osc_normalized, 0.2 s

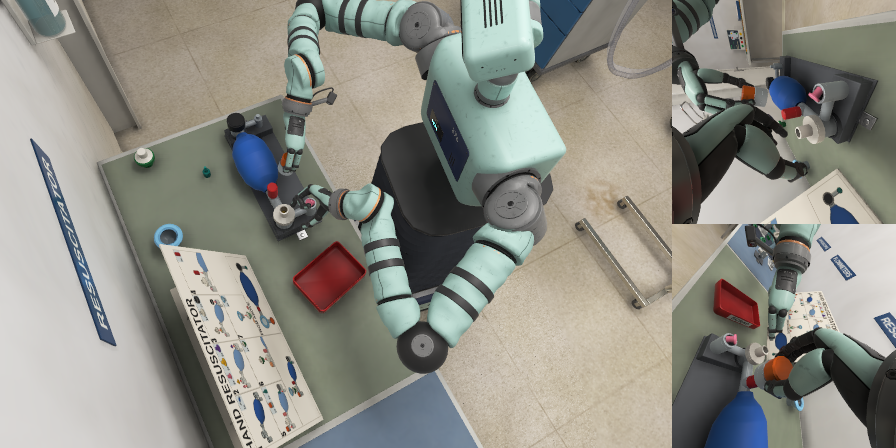R 432 -80 174, 27 9 -96, 29 94 17, 28, tips 13 18 104, 20 59 106, 6 59 105. L 440 39 139, 69 10 -72, -13 99 1, 29, tips 13 -9 105, 12 -66 106, 5 -36 63. Base. Camera 576 465 1156, -19 -34 -92, -95 30 8

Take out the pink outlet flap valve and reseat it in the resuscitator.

[0.083, -0.148, 0.051, 0.044, -0.083, -0.094, 0.67, 0.000, 0.000, 0.000, 0.000, 0.000, 0.000, 0.000, 0.000, 0.000, -0.171, -0.146, -0.052, 0.041, -0.187, 0.075, 0.39, 0.000, -0.003, 0.000, -0.006, 0.006, 0.000, 0.000, 0.000, 0.000, 0.000, 0.000, 0.000]
